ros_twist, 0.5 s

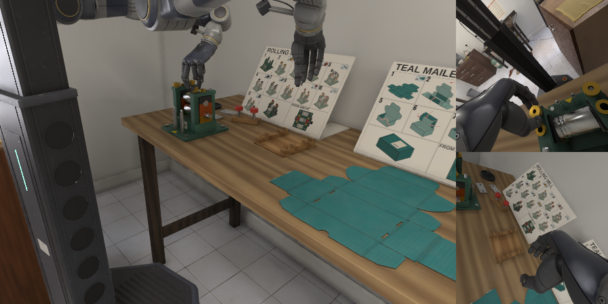R 375 -374 247, 0 0 -100, 94 35 0, 44, tips 15 17 124, 22 76 126, 4 76 126, -13 76 121, -27 78 109. L 379 -7 178, -1 0 -100, 99 -10 -1, 18, tips 16 -29 124, 23 -63 125, 7 -63 125, -10 -43 56, -22 -42 51. Base. Camera -405 -717 411, 74 54 -41, 59 -81 0

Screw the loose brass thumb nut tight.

right_twist: {linear: {x: 0.000, y: 0.000, z: 0.000}, angular: {x: 0.00, y: 0.00, z: 0.00}}
right_gripper: {position: 0.044}
right_thumb: {thumb_x: 0.000, thumb_y: 0.000, thumb_z: 0.000}
right_index: {index_x: 0.000, index_y: 0.000, index_z: 0.000}
right_middle: {middle_x: 0.000, middle_y: 0.000, middle_z: 0.000}
right_ring: {ring_x: 0.000, ring_y: 0.000, ring_z: 0.000}
right_little: {little_x: 0.000, little_y: 0.000, little_z: 0.000}
left_twist: {linear: {x: 0.000, y: 0.000, z: 0.009}, angular: {x: 0.00, y: -0.01, z: 0.09}}
left_gripper: {position: 0.018}
left_thumb: {thumb_x: 0.003, thumb_y: 0.026, thumb_z: 0.007}
left_index: {index_x: 0.002, index_y: -0.014, index_z: 0.004}
left_middle: {middle_x: 0.000, middle_y: -0.012, middle_z: 0.005}
left_ring: {ring_x: 0.000, ring_y: 0.000, ring_z: 0.000}
left_little: {little_x: 0.000, little_y: 0.000, little_z: 0.000}
cmd_vel: {linear: {x: 0.000, y: 0.000}, angular: {z: 0.000}}
